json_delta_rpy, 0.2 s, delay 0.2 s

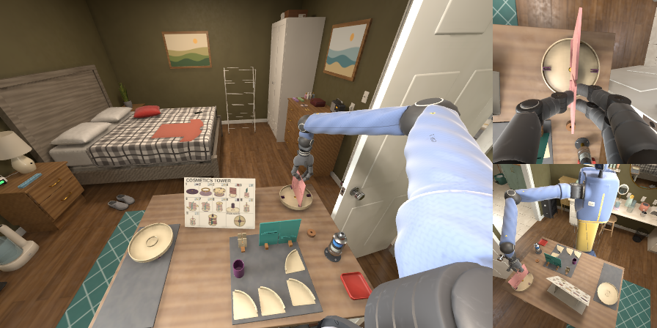R 747 -728 225, 1 -10 -100, -37 -92 9, 0, tips 0 -11 175, 15 9 177, -15 9 177. Head -26 34. Camera 125 -71 913, 75 -35 -57, -43 -90 -2

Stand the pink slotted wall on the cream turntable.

{"arm": {"position": {"x": 1.3, "y": -1.0, "z": -5.0}}}
